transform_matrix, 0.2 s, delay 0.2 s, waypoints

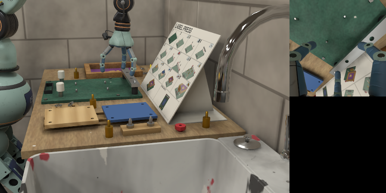R 417 -108 93, -8 0 -100, 99 14 -8, 112, tips 0 -66 147, 54 31 146, -54 32 147. Base. Camera 239 -1384 391, 20 93 -30, 98 -21 1
matrix: -0.141 0.986 -0.084 0.417 0.990 0.142 0.002 -0.108 0.014 -0.083 -0.996 0.093; gripper: 0.112; thumb: 0.000 -0.066 0.147; index: 0.054 0.031 0.146; middle: -0.054 0.032 0.147
base: 0.000 0.000 0.000

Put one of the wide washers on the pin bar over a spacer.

matrix: -0.227 0.971 -0.080 0.384 0.974 0.228 0.003 -0.135 0.021 -0.077 -0.997 0.085; gripper: 0.094; thumb: 0.000 -0.059 0.147; index: 0.043 0.025 0.146; middle: -0.043 0.026 0.147
